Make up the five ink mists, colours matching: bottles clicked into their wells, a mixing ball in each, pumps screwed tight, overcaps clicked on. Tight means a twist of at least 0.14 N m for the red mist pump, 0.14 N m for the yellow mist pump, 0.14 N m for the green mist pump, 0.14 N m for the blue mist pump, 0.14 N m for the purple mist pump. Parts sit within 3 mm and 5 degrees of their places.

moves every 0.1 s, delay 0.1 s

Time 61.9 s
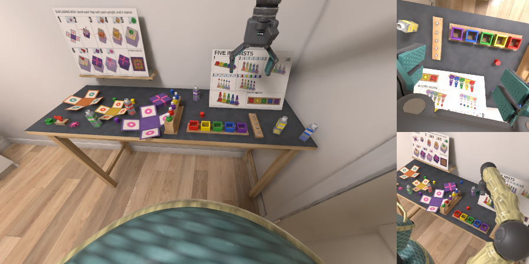C546 R546548375500600499402500521112e607463275

hold
R500497500
R500492500e500492500
R499484500e500483500
R499477500e500478500
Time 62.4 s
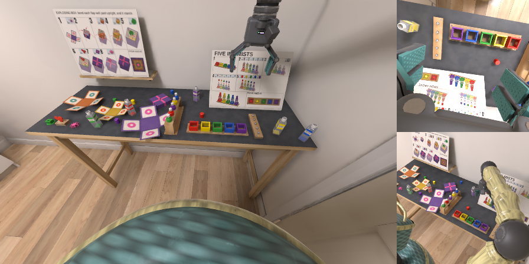C546 R546547375500600499402500521112e606464275

R499474500e499478499
R500475500e499478499
R500477500e500478499
R499478500e500479500
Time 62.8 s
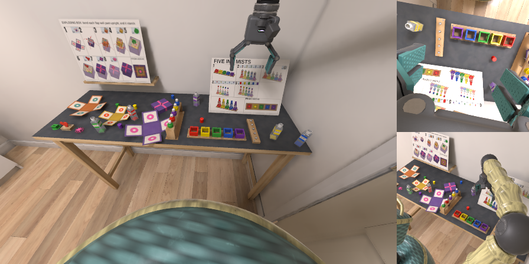C546 R546546375500600499402500521112e606464275

R499480500e500480500
R500481500e500480500
R500481500e501480500
R500484500e501480501
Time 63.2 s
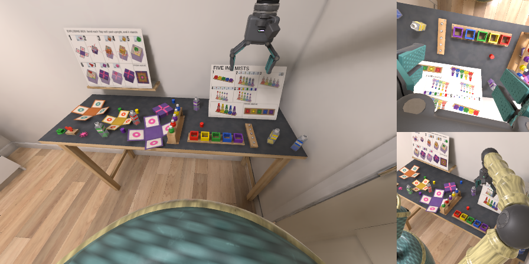C546 R546546376500600499402500521112e606464275

R500492499e501486502
R499498500
hold
R500499500
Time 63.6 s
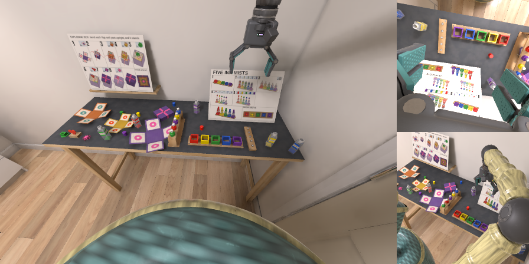C546 R546548375500600499402500521112e607463275

hold
hold
Re491495496
Re477487491
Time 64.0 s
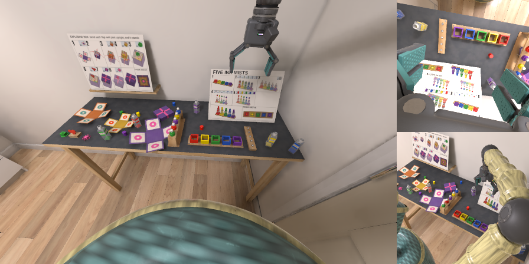C546 R546548375500600499402500521112e606463275

Re468482488
Re465482488
Re465484489
Re464486490
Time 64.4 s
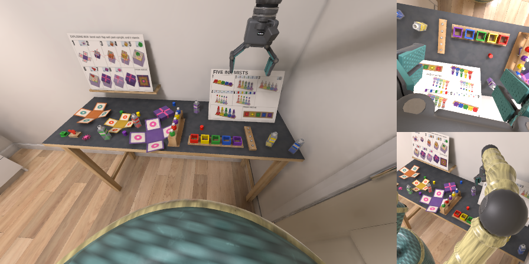C546 R546548375500600499402500521112e595456271

Re463487490
Re462488491
Re461490492
Re465492493
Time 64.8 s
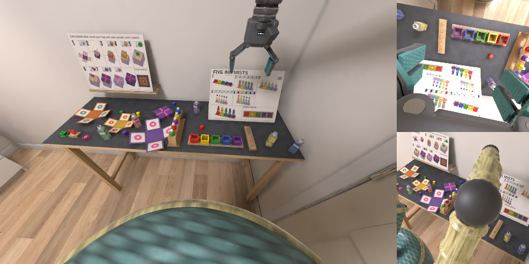C546 R546548375500600499402500521112e580451267

hold
hold
hold
R504505499500500500493
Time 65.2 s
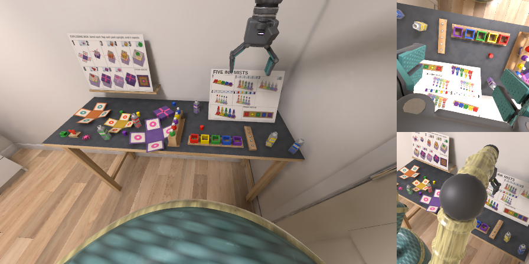C546 R546548375500600499402500521112e571449265

R507510497500501500471
R516519495500502500500
R524527494500503500460
R530534493500504500472
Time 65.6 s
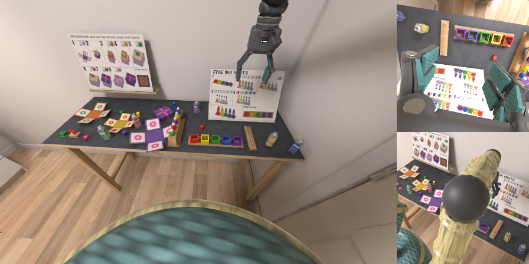C546 R551554374500600499403500523079e573449265

R532538492501504500483
R533539491501503500500
R533539490500503499500
R533539491500503499500
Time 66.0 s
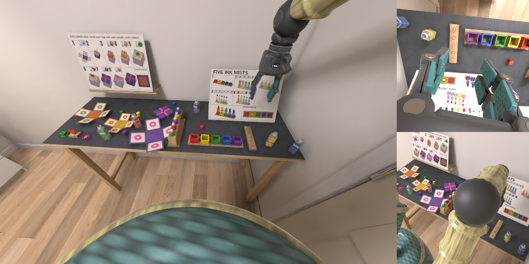C546 R565570370499600500404499528054e579451267

R533539492500503500500
R534538491500504500500
R534539490500504499500
R533538491501503499500e517509513
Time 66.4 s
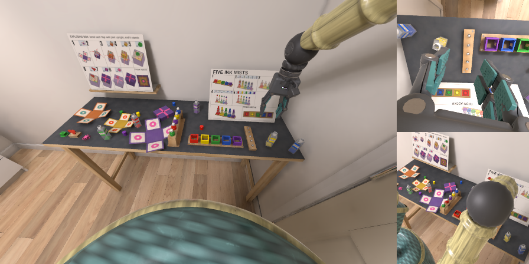C546 R579587367499600500406499533054e585454272

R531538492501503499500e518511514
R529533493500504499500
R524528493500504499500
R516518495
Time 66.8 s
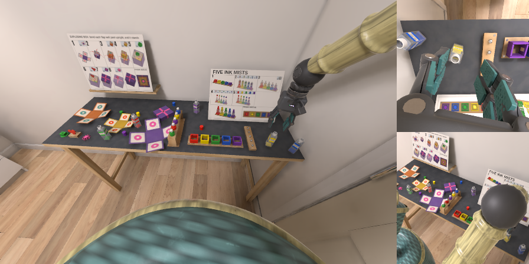C546 R592602363500600500408500538054e592459277

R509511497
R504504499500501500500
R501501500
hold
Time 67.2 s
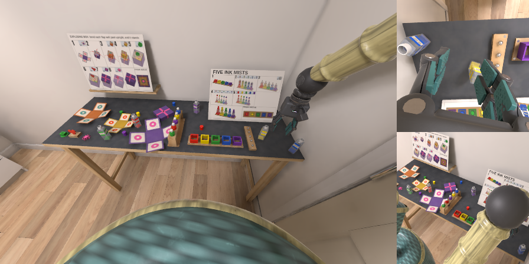C546 R596607362500600500408500540054e595460280

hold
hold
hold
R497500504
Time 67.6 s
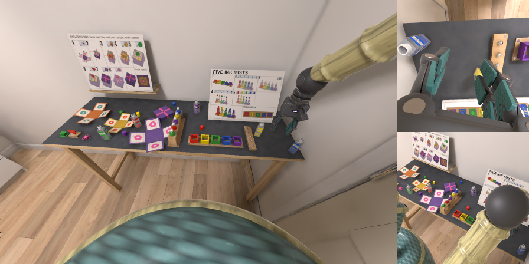C546 R596607362500600500408500540054e595460280

R493500511500501500500
R488500521500502500500
R483500529500502500500
R482500532500502500500
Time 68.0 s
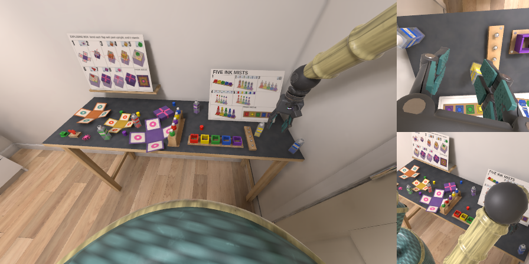C546 R593607368500600500409500542054e593462284

R483500529500502500500
R488500521500502500500
R492500512
R497499506501501500500
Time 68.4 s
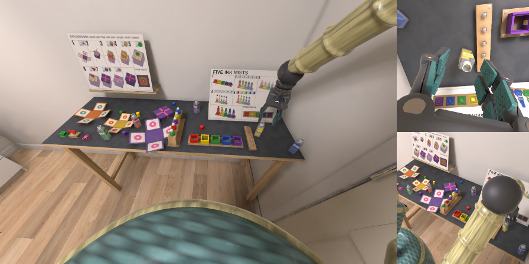C546 R587607379500600499410501544054e587465292

hold
hold
hold
R499505500
R499512501
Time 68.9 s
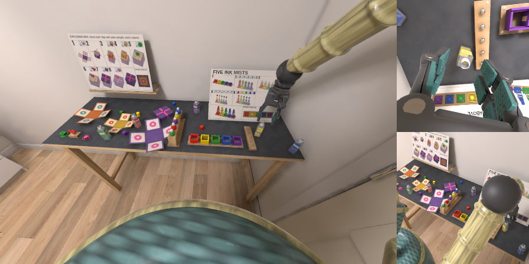C546 R586607380500600500411500545054e586465293

R498523503
R498530504
R498530503
R499525501e504512515
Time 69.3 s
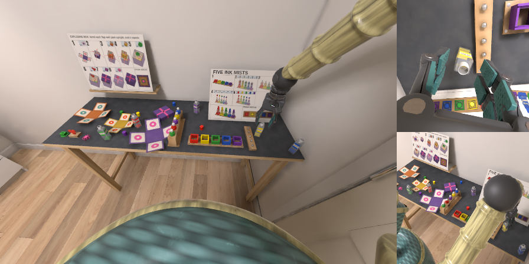C546 R586616381500600500411500545054e586469299

R499517499e505509510
R500511500e502505506
R500505500e500502503
Re500501501
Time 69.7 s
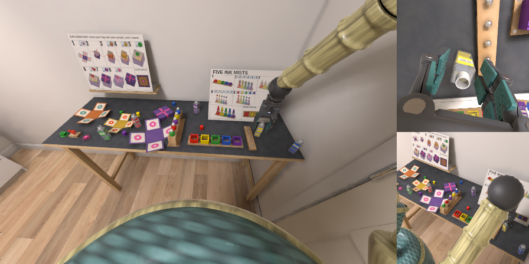C546 R585624382500600500410500545054e587473305

hold
R500500500500500500460
R499500500500500500460
R499500500500500500460
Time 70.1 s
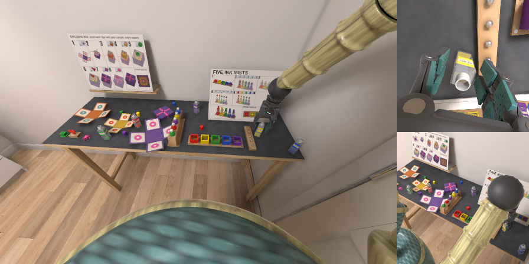C546 R585624382500600500410500545053e587473305

R500499500500500500462
hold
hold
hold
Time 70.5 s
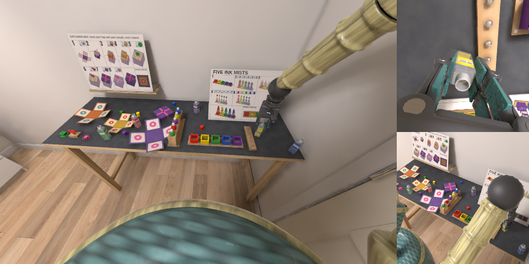C546 R585624382500600500410500545029e587473305

hold
R499494499
R500487499
R500477500
R498471500
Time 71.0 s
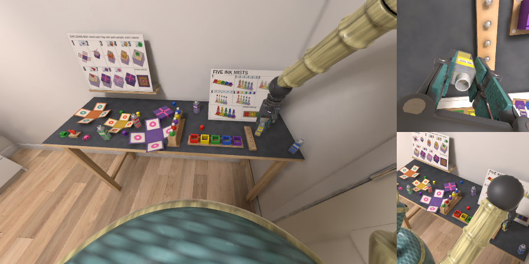C546 R585622381500600500410500545029e587472303

R491472499500498500500
R481477497500497500500
R466485495500495500500
R454490493500493500500
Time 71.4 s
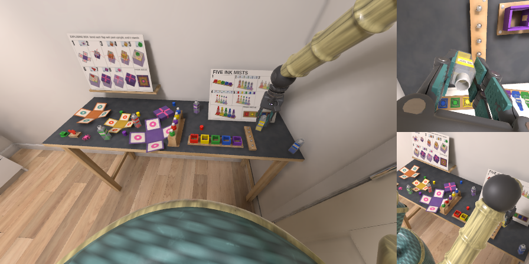C546 R582611381500600500410500543029e585467296

R448495493500492500500
R447497492500492500500
R448499492500493501500
R448501492499494501500e479498502
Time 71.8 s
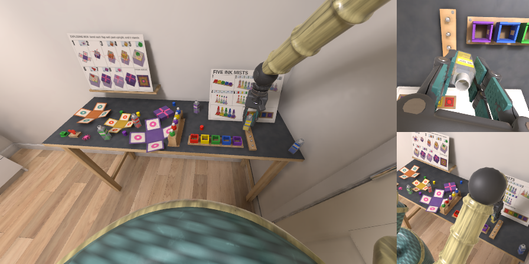C546 R561608378501600501405501532029e573463295

R448503492499494501500e478500504
R448503493500494501500e475500503
R447503492500494501500e474501503
R448504492500493500500e474502504
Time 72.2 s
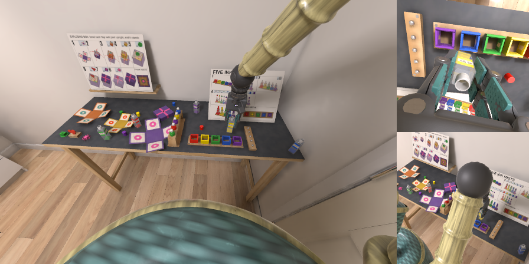C546 R539609374500600500403500524029e562462296

R451504493500493500500
R455504494500493501500
R463504495500494501500
R471503496500495501500
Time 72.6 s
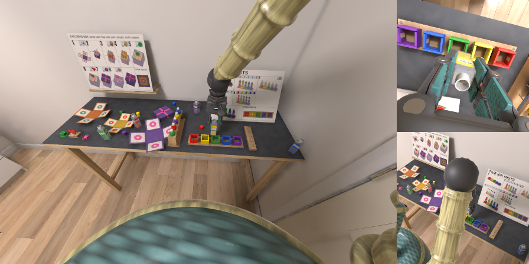C546 R518610371501600500401501514029e550463297

R481502497500497501500
R488501498500498501500
hold
hold
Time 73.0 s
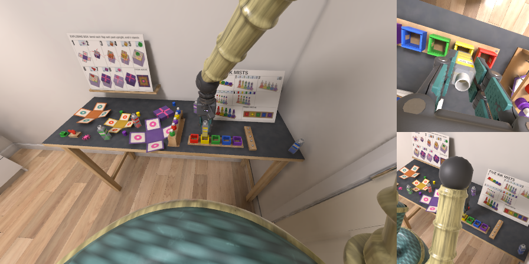C546 R509611370500600500400500508029e546464298

hold
R501506499
R502512498
R502519499
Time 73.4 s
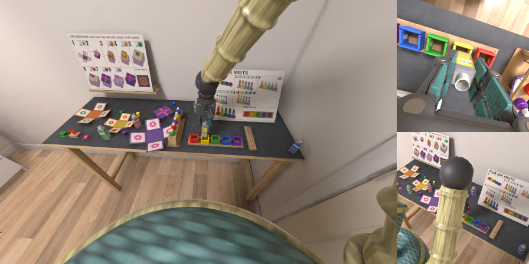C546 R508612370500600500400500508029e546464299

R502522500
R501520499
R500515499
R500510500
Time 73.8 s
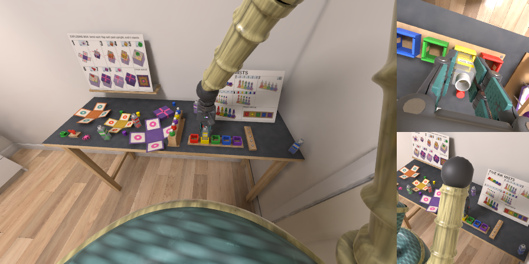C546 R509621369500600500400500508029e544468303

R500509500
R499510500
R499511500
R500512500
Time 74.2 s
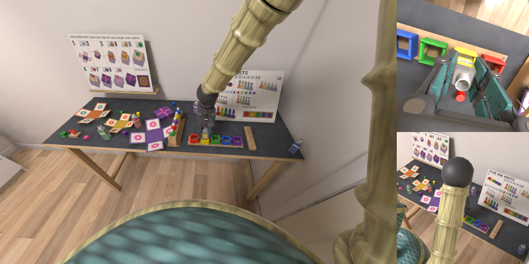C546 R509623370500600500400500508029e543469306

hold
hold
R500505500
R500499500
R499498500
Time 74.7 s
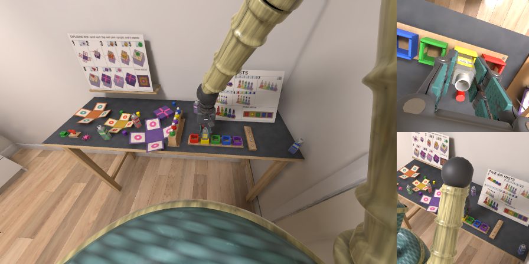C546 R509623370500600501400500508029e543469305

hold
hold
R500498500500500500511
hold
hold
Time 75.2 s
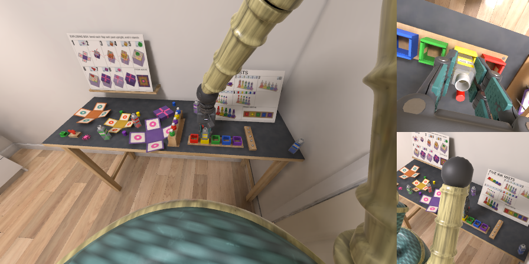C546 R509623369500600501400500508029e543469304

hold
hold
hold
R499493499
R499486500
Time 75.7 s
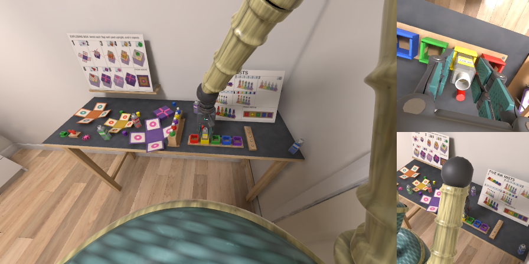C546 R509622369500600501400500508040e543469304

R500475500
R503467499
R514467497501504500500e515484477
R527473495502509499500e516484476
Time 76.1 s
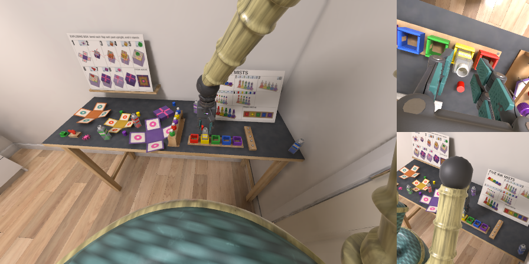C546 R510613369500600501400500508040e546464298

R541482494503513499500e514485475
R549489492503515499500
R553494491503516499500
R554496491503515499500
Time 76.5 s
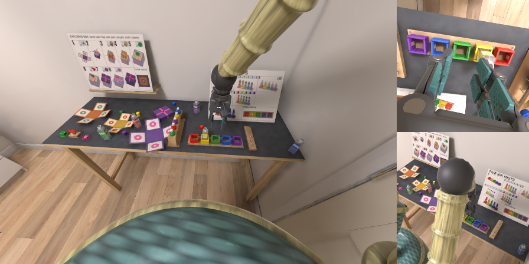C546 R525604367501600505403500525040e552457287

R554499491503513498500
R554501491503513498503
R554502491503513498500
R554502491503512497505
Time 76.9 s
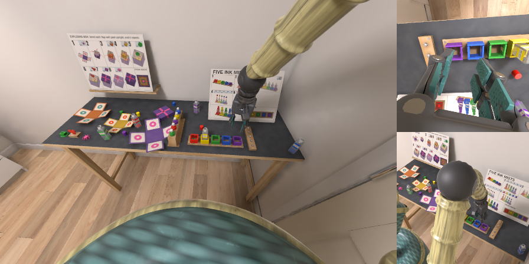C546 R548603363504600509410499544041e557454280

R554503491503512497500
R554504492502512497500
R554505492502512497500e511500500
R554506491502512497500e511501502
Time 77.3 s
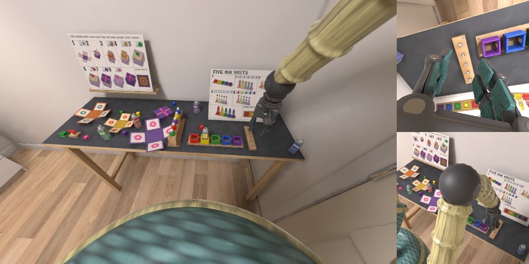C546 R572604359508599512420499560046e562453278

R555506491502513497500
R554506491503514497500
R553507492503514496500
R553507492502515495500
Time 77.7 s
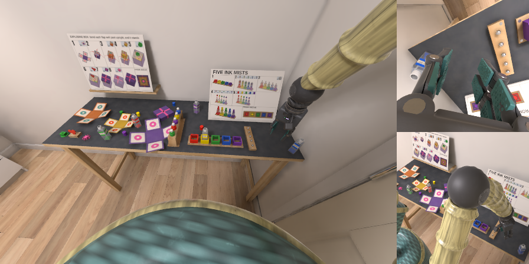C546 R595607355513598513433499574046e568454278

R548506493502514496500
R539505494502513496500
R528503495501509497500
R517502498500505497500
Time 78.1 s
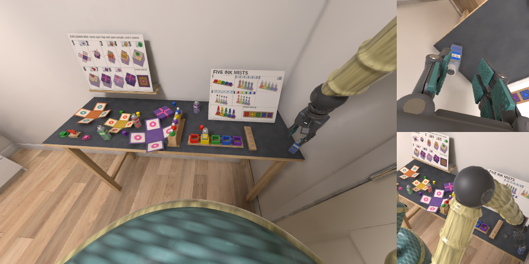C546 R615610352520597513449499586046e569456283

R507501499500502498500
hold
hold
hold
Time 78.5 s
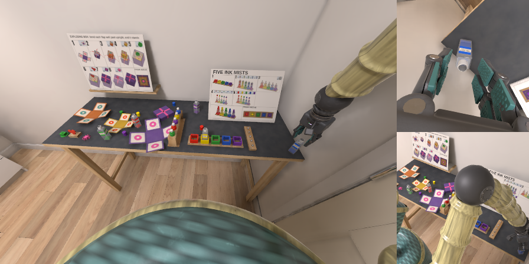C546 R620610351523597512453500589046e568457285

R500500500
R501502500
R502507501500498500500
R502514502500496500500
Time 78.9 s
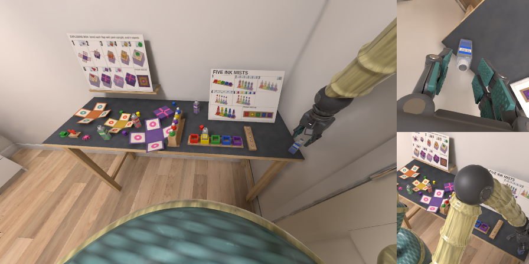C546 R620611351523596512453500588046e568457285

R502521502500493500500
R501523501500492500500
R501523501500493500500
R500518500500496500500
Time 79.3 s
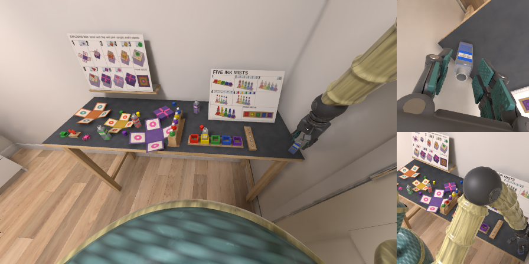C546 R621619352522597514446500584046e573460290

R499512500
R499506500
hold
hold
